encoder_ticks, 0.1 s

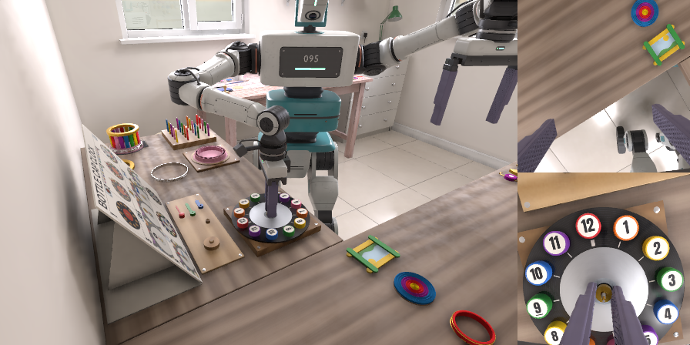R joints 82 30 -92 87 -96 84 139, 503 -138 43, 0 0 -100, -99 -15 0, 21. L joints 126 40 -113 73 -65 100 -146, 520 301 316, 0 0 -100, 9 -100 0, 128. Torso joints 309. Base. Camera 1171 -182 537, -87 1 -49, 1 100 1
2985,2390,1002,3039,952,3003,3625,21,3487,2506,761,2874,1313,3185,387,128,309,0,0,2048

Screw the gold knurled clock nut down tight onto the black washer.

2985,2390,1002,3039,952,3003,3625,36,3487,2506,761,2874,1313,3185,387,128,309,0,0,2048
